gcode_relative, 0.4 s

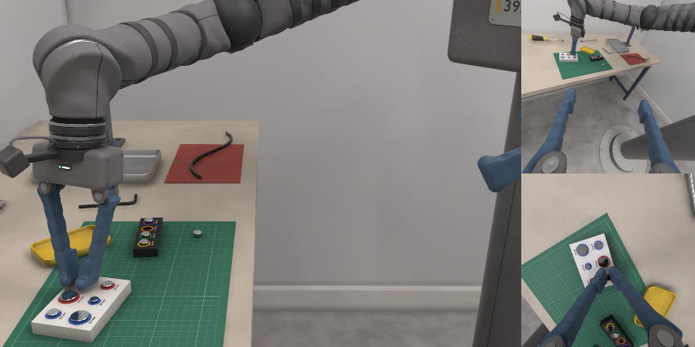R 705 -260 32, 15 8 -99, 47 -88 0, 6. L 397 109 223, 14 -85 -51, -97 -21 9, 124. Camera 947 347 409, -62 -69 -37, -75 67 0

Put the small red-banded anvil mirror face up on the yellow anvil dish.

T1 G91 G1 X-0.3 Y0.3 Z12.9 A0.0 B0.0 C0.0 S4.1
